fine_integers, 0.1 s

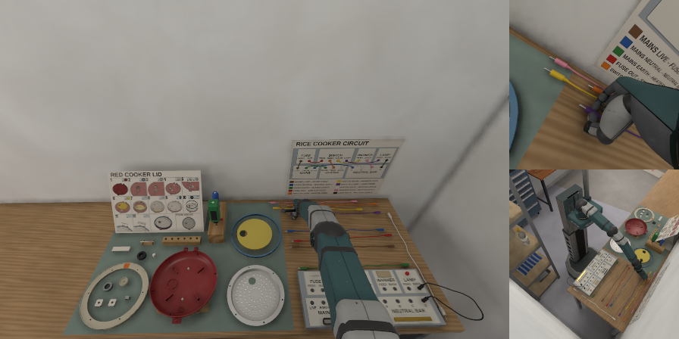R 792 61 -2, 1 11 -99, 100 -10 0, 1, tips 17 34 106, 19 55 109, 7 44 69. Base. Camera 24 182 977, 74 8 -66, 10 -99 0
79181,6071,-192,-22669,-20603,-1305,56,1720,3407,10634,1851,5533,10874,673,4392,6945,0,0,0

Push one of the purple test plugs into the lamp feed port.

79134,6143,-268,-23470,-18677,-2524,13,1754,3618,10549,1865,5321,10718,666,4390,6931,-8,0,-2
